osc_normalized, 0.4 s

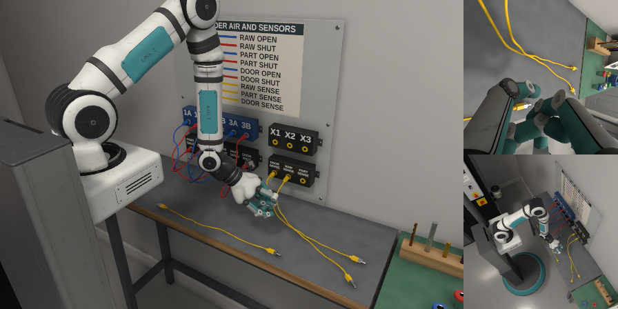R 455 -239 999, 34 -61 -72, -72 -66 22, 21, tips 0 -13 145, -14 4 120, 15 22 108, -9 12 147, 20 7 92. Base. Camera -322 -642 1646, 73 51 -46, 56 -83 -4

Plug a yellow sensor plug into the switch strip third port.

[-0.195, 0.001, -0.169, -0.033, -0.015, -0.439, 0.74, 0.000, 0.000, 0.000, 0.000, 0.000, 0.000, 0.000, 0.000, 0.000, 0.000, 0.000, 0.000, 0.000, 0.000, 0.000, 0.000, 0.000, 0.000]
